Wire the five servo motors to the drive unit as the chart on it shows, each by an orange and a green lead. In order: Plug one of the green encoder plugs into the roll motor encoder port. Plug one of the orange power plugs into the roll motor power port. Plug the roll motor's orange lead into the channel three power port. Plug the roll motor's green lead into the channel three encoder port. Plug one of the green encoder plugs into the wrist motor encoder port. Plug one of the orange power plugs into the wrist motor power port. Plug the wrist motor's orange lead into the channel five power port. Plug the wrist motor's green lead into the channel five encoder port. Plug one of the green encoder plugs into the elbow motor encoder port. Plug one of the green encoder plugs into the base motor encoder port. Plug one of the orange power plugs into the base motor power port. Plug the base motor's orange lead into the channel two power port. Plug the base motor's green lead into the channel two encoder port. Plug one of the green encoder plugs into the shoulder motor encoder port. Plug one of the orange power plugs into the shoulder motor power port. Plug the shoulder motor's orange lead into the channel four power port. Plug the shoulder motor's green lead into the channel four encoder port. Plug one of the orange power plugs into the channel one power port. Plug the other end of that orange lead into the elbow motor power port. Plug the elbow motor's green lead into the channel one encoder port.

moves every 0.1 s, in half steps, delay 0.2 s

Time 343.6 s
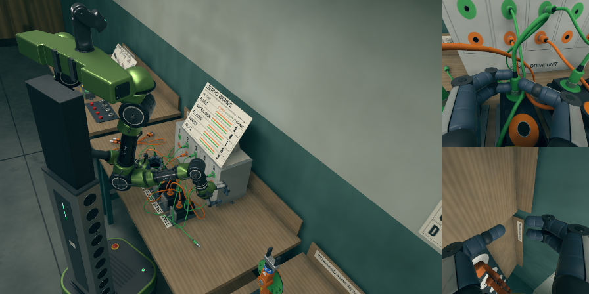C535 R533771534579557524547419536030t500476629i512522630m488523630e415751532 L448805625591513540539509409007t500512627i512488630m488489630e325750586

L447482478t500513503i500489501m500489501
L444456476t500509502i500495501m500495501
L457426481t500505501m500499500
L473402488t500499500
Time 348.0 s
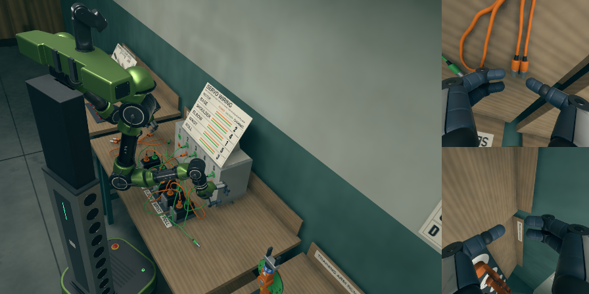C535 R533771534579557524547419536030t500476629i512522630m488523630e415751532 L411815726511599510418504558031t500524629i512477631m488477631e374737640

hold
hold
L500506498t500493500i500508500m500507500
L502512498502502498500t500488500i500512500m500512500
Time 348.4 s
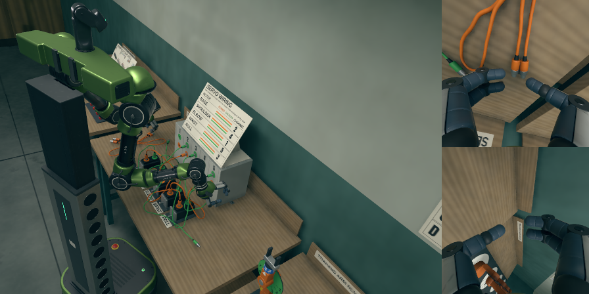C535 R533771534579557524547419536030t500476629i512522630m488523630e415751532 L411815726511599510418504558031t500524629i512477631m488477631e374737640

L504518498t500488500i500512500m500512500
L502520496500504500500t500497499i500502499m500502499
L502520498500504500500t500491494i500508496m500507496
L502520498t500497499i500502499m500502499
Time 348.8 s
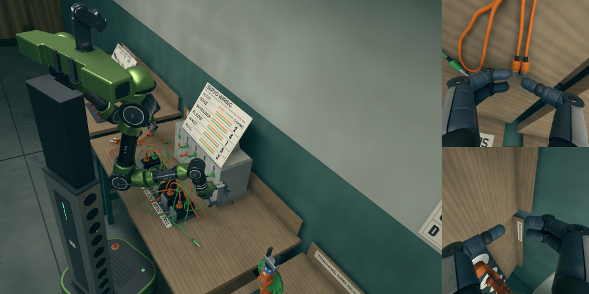C535 R533771534579557524547419536030t500476629i512522630m488523630e415751532 L411817726512599510419504558012t500515629i512486631m488486631e374737641

L504520498500502498500t500491495i500508497m500508497
L504520498500502498500t500488493i500510495m500511495
L502520498t500501502i500500501m500500501
L500520498t500506505i500495503m500496503
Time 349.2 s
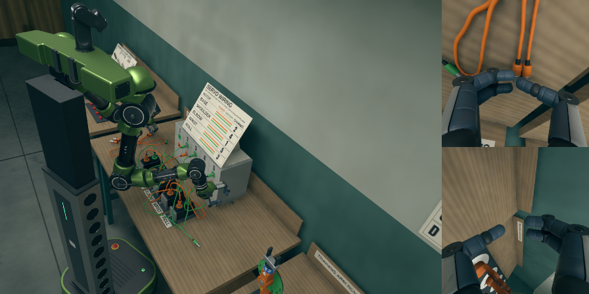C535 R533771534579557524547419536030t500476629i512522630m488523630e415751532 L412821726512599510420504560001t500509626i512491629m488490629e375735642

L498520498t500508506i500494504
L498518498m500497502
L498512498
hold
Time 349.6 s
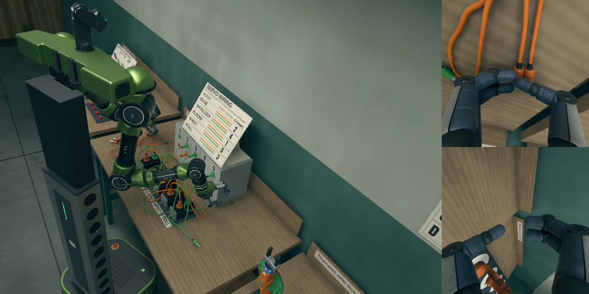C535 R533771534579557524547419536030t500476629i512522630m488523630e415751532 L412825726513599510420504560002t500510628i512491630m488491629e376734644

L498502498
hold
hold
hold
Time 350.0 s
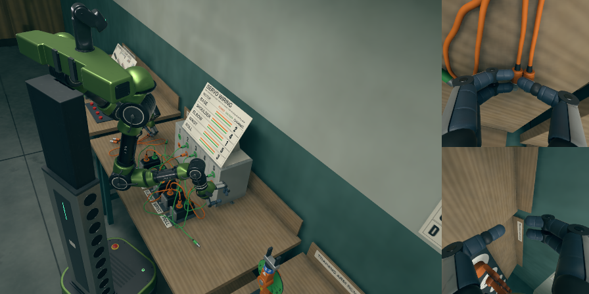C535 R533771534579557524547419536030t500476629i512522630m488523630e415751532 L412826726513599510420504560005t500512629i512489631m488490630e377733645

Lt500500501
Li500501500
L498502498
L500504498
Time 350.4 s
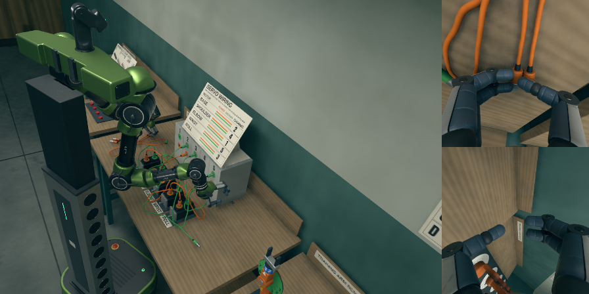C535 R533771534579557524547419536030t500476629i512522630m488523630e415751532 L412826726513599510420504560005t500512629i512489631m488490630e377733645

L502504494
L507502492
L511502489
L515502485t500499500
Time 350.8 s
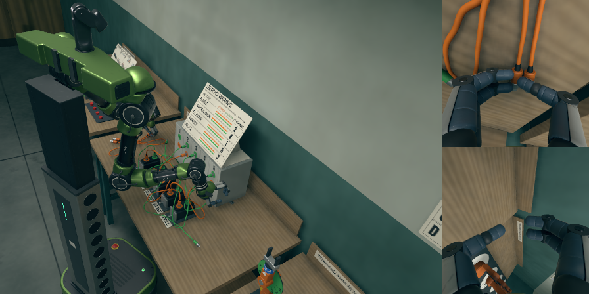C535 R533771534579557524547419536030t500476629i512522630m488523630e415751532 L413826726513599510420504560005t500512630i512489631m488490630e377733645

L519502481
L520502479
L520502479t500498499i500502500
L519502481
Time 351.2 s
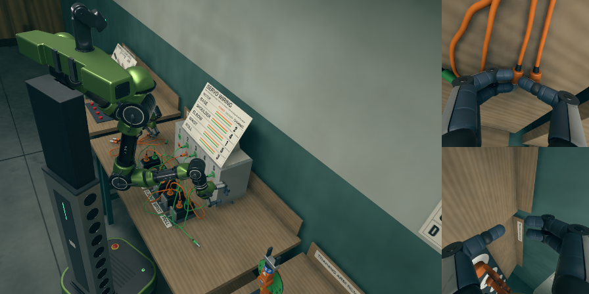C535 R533771534579557524547419536030t500476629i512522630m488523630e415751532 L415827725513599510420504560006t500512630i512489631m488490630e378733644

L519502481
L515502485
Li500502499
Lt500498498
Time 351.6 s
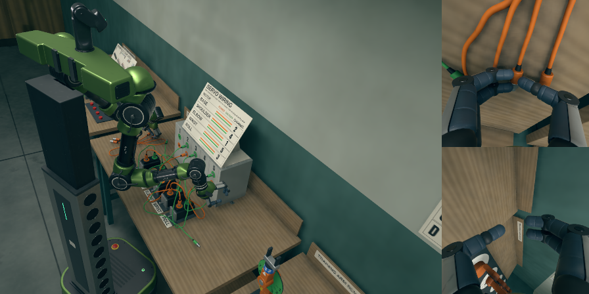C535 R533771534579557524547419536030t500476629i512522630m488523630e415751532 L419827722513599510420504560006t500512630i512489631m488490630e380733643

Lt500497498
hold
Li500503499
hold
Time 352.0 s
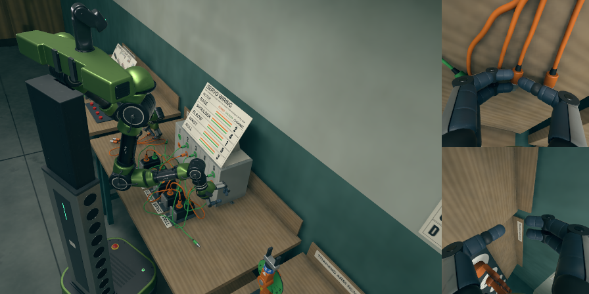C535 R533771534579557524547419536030t500476629i512522630m488523630e415751532 L420827721513599510420504560006t500512630i512489631m488490630e380733642

hold
Lm500500501
Lt500496499
L498500496t500500499i500499499m500496501
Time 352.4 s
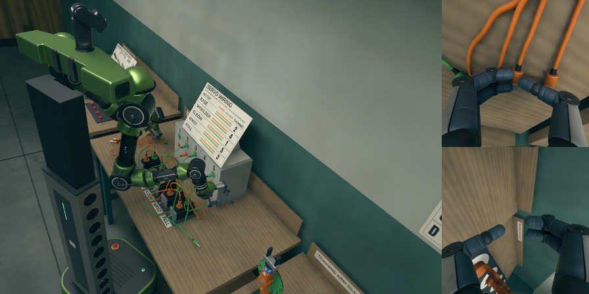C535 R533771534579557524547419536030t500476629i512522630m488523630e415751532 L420827721513599510420504560006t500512629i512489631m488490630e380733642

L498492496t500510499i500490498m500487500
L498480496t500512499i500488498m500485500
L500470498500502502500i500490500m500490500
L500466498t500505501i500495501m500497500
